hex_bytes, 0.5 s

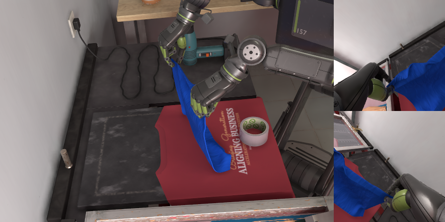R -32 705 1022, 4 100 -1, -93 4 -36, 0, tips 16 39 123, 16 56 124, 7 45 63, -10 43 56, -22 42 51. L 42 704 767, -7 100 -2, 97 8 23, 0, tips 16 -40 123, 16 -56 124, 6 -45 63, -10 -43 56, -22 -42 51. Camera 946, -6 66 74, 100 8 0

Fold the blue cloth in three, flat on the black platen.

7E28C88A979C7E5819FFF8008008008008008008008008008008008008008008007F074A8B987C8027FFFFF800800800800800800800800800800800800800800800
